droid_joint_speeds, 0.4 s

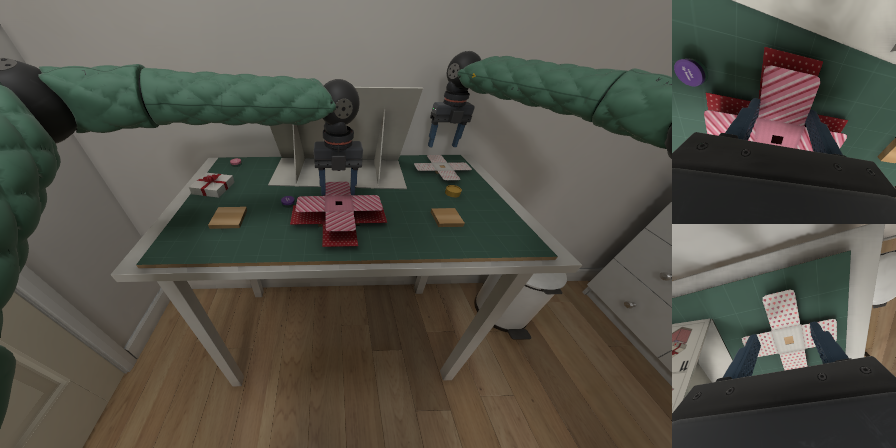R joints 104 41 -102 70 -79 90 -153, 958 -369 89, 0 1 -100, 1 -100 -1, 70. L joints 105 28 -99 106 102 -85 77, 711 -16 65, 0 0 -100, 0 -100 0, 64. Torso joints 444. Base. Head -1 39. Camera 149 -3 414, 77 -1 -64, -1 -100 0

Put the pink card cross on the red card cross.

[0.00, 0.00, 0.00, 0.00, 0.00, 0.00, 0.00, 0.36, -0.02, 0.01, -0.01, 0.01, -0.02, 0.01, 0.00, 0.47, 0.000, 0.000, 0.000, 0.000, 0.00, 0.00]
